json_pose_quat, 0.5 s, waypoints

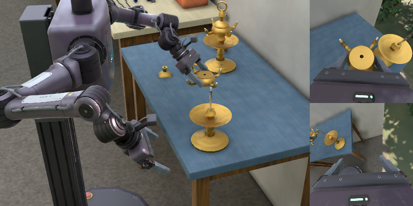R 294 -492 1064, 57 37 -73, 24 -93 -28, 110. L 483 82 966, 65 -33 -68, -45 -89 0, 80. Base. Camera 307 -1537 1910, -1 84 -54, 100 -1 -4
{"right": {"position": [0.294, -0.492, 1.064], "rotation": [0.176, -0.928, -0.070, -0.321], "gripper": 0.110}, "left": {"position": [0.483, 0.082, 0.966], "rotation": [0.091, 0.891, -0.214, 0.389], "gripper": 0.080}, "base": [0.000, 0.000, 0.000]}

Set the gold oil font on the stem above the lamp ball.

{"right": {"position": [0.294, -0.493, 1.064]}, "left": {"position": [0.473, -0.001, 1.070], "rotation": [0.100, 0.887, -0.234, 0.386], "gripper": 0.070}}
